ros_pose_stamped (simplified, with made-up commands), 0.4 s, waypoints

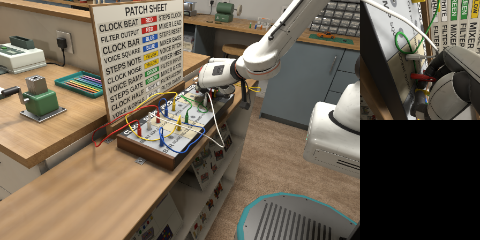R 519 40 48, 13 -69 -71, 99 17 1, 0, tips 25 53 153, 26 80 155, 9 60 96, -14 57 85, -31 57 76. Base. Camera 245 830 421, 40 -76 -51, -87 -50 6
pose: {position: {x: 0.5194, y: 0.0396, z: 0.0478}, orientation: {x: 0.598, y: 0.706, z: -0.240, w: 0.295}}
gripper: {position: 0.0000}
thumb: {thumb_x: 0.0245, thumb_y: 0.0527, thumb_z: 0.1533}
index: {index_x: 0.0265, index_y: 0.0797, index_z: 0.1553}
middle: {middle_x: 0.0088, middle_y: 0.0600, middle_z: 0.0961}
ring: {ring_x: -0.0140, ring_y: 0.0569, ring_z: 0.0847}
little: {little_x: -0.0305, little_y: 0.0571, little_z: 0.0764}
base: {forward: 0.0000, left: 0.0000, turn_left: 0.000}

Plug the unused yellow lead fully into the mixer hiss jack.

pose: {position: {x: 0.5194, y: 0.0396, z: 0.0478}, orientation: {x: 0.596, y: 0.706, z: -0.242, w: 0.295}}
gripper: {position: 0.0098}
thumb: {thumb_x: 0.0248, thumb_y: 0.0464, thumb_z: 0.1550}
index: {index_x: 0.0240, index_y: 0.0912, index_z: 0.1570}
middle: {middle_x: 0.0089, middle_y: 0.0622, middle_z: 0.1058}
ring: {ring_x: -0.0140, ring_y: 0.0571, ring_z: 0.0918}
little: {little_x: -0.0300, little_y: 0.0562, little_z: 0.0827}
base: {forward: 0.0000, left: 0.0001, turn_left: 0.000}
